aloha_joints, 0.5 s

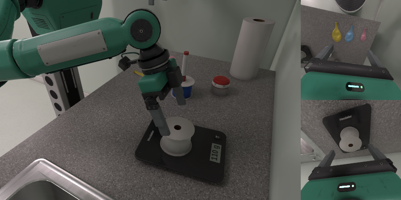R joints 69 44 -58 81 -117 84 -154, 755 -342 117, 37 3 -93, -7 100 1, 110. L joints 109 33 -86 110 -70 98 -101, 492 94 289, 0 0 -100, 0 100 0, 110. Torso joints 678. Camera 880 -688 420, -39 71 -58, 88 48 0
[1.900, 0.572, -1.498, 1.915, -1.225, 1.709, -1.764, 1.00, 1.204, 0.771, -1.015, 1.422, -2.048, 1.462, -2.681, 1.00, 0.678]

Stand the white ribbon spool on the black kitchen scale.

[1.900, 0.571, -1.498, 1.914, -1.225, 1.709, -1.765, 1.00, 1.264, 0.811, -0.993, 1.499, -1.998, 1.557, -2.652, 1.00, 0.678]
